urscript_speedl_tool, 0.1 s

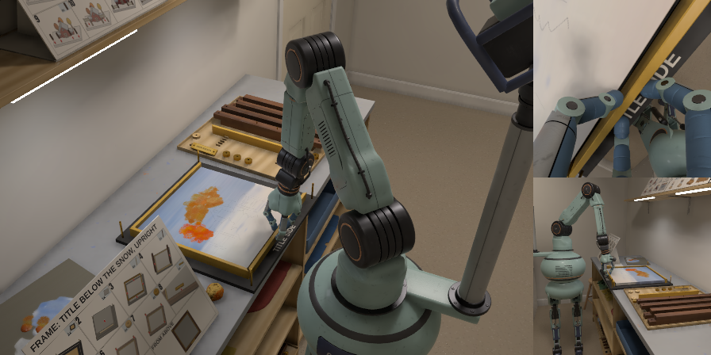R 45 1066 1230, -16 99 7, 88 17 -43, 28, tips 0 -7 145, 26 14 145, -26 15 146. Base. Camera 1110, 1 59 81, 100 -1 0

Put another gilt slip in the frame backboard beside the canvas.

speedl(in_tool([0.014, -0.006, 0.000, 0.03, 0.00, 0.00]), a=5)
rq_move(231)
set_thumb([0.000, 0.000, 0.000])
set_index([0.000, 0.000, 0.000])
set_middle([0.000, 0.000, 0.000])
set_base([0.000, 0.000, 0.00])
